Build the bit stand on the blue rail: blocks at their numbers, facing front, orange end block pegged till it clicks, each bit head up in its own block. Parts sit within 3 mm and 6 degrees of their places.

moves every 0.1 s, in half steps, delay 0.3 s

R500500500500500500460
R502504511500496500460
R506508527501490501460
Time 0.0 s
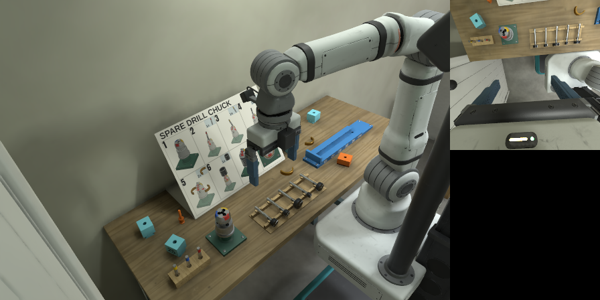C538 R519623381500600500578499563110e606567415

R513516556501482501460
R519526586503470503460
R525536610504462504466
R527540621504458504500
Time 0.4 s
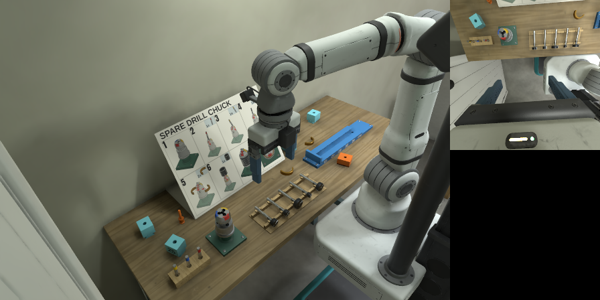C538 R520624384500600501575500566095e607567416

R527540624504458504500
R527542624507458505500
R529542626505458506500
R530544624505458506500
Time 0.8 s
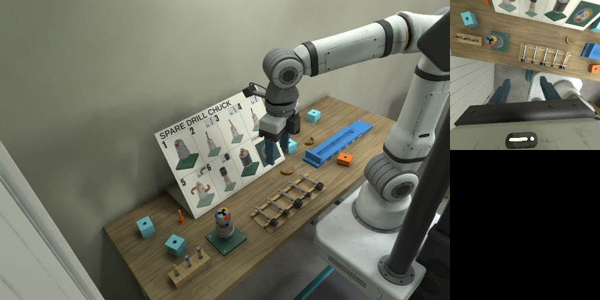C538 R525631406497600501555500584059e618567418

R529544623505458506500
R529546623505458506500
R529546623503460506500
R532548623503460506500
